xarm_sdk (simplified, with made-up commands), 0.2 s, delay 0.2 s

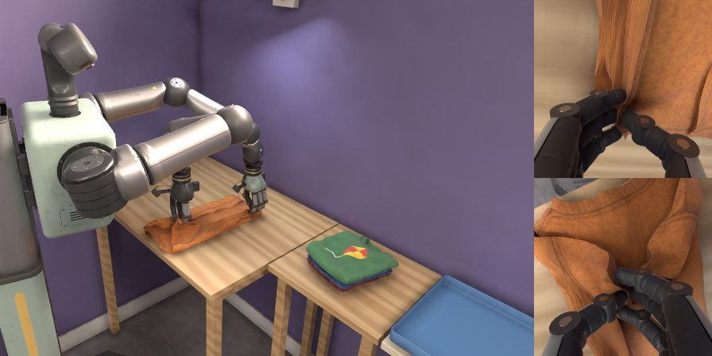R 368 80 57, 1 0 -100, 4 100 0, 0, tips 0 -4 143, 23 1 144, 0 12 148, -23 1 144. L 644 88 32, 7 2 -100, -21 98 1, 0, tips 0 7 143, 23 -6 146, 0 -11 147, -23 -7 146. Base. Camera -33 -1051 788, 49 76 -43, 86 -51 6
right.set_servo_cartesian([368.5, 79.6, 57.4, 179.9, 0.5, 177.6])
right.set_gripper_position(0)
right.move_thumb(0.0, -4.3, 142.9)
right.move_index(23.0, 1.2, 143.5)
right.move_middle(0.0, 12.3, 148.3)
right.move_ring(-23.0, 0.7, 144.2)
left.set_servo_cartesian([644.0, 88.2, 32.3, 179.7, 4.0, -167.7])
left.set_gripper_position(2)
left.move_thumb(0.0, 6.8, 143.2)
left.move_index(23.0, -6.0, 145.8)
left.move_middle(0.0, -11.2, 146.9)
left.move_ring(-23.0, -6.7, 145.8)
base.move(0.0, 0.0, 0.0)

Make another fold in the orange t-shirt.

right.set_servo_cartesian([364.8, 93.2, 50.3, 180.0, 0.4, 176.2])
right.move_thumb(0.0, 3.2, 139.2)
right.move_index(23.0, 1.4, 143.9)
right.move_middle(0.0, -0.3, 143.6)
right.move_ring(-23.0, 0.5, 144.2)
left.set_servo_cartesian([644.0, 91.6, 29.2, 179.7, 4.0, -167.7])
left.set_gripper_position(1)
left.move_thumb(0.0, 4.9, 142.3)
left.move_index(23.0, -6.6, 145.8)
left.move_middle(0.0, -6.6, 145.2)
left.move_ring(-23.0, -7.3, 145.9)
